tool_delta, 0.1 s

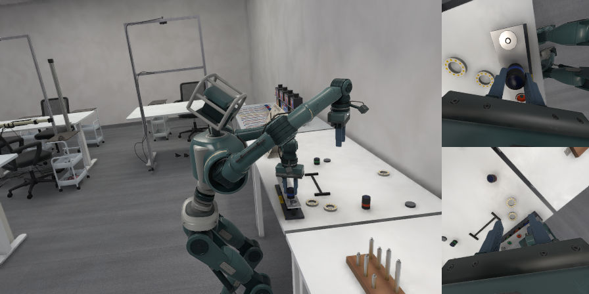R 419 419 1165, 1 100 1, -52 1 -85, 49. L 233 651 1239, 0 100 0, -90 0 43, 32. Base. Camera 747, -3 32 95, 99 11 0

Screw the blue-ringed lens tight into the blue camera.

R500500500 L500500500500500551495 B500500500
